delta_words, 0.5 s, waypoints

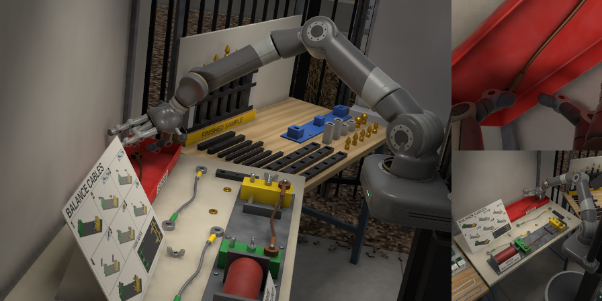R -155 852 2034, -53 85 4, -64 -38 -67, 34, tips 0 -30 158, 30 124 157, 0 28 160, -30 123 158. Camera 1751, 5 38 93, 99 -13 0

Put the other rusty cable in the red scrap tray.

R right 66 up 33 near 89 tipnear 2 cw 8 tipright 5 open 1t500500500i500500500m500501499r500501499
